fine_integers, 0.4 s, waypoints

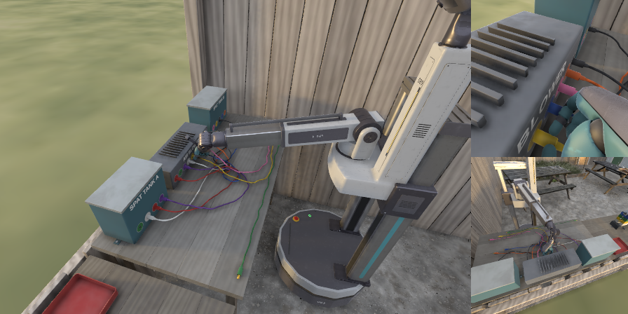R 840 41 46, 46 13 -88, -4 -99 -16, 0, tips 15 35 105, 19 61 104, 7 33 70, -8 29 64, -17 31 56. Base. Camera 410 1046 902, 15 -77 -62, -98 -21 2
83988,4107,4634,-29063,1183,-6960,0,1499,3542,10496,1861,6145,10401,683,3273,6996,-753,2890,6396,-1724,3071,5638,0,0,0

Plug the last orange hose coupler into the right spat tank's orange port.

81018,2173,8040,-29208,2361,-7030,941,1660,2669,10566,1764,6839,10485,683,3425,7775,-847,2989,7075,-1727,3070,6256,-9,-5,1
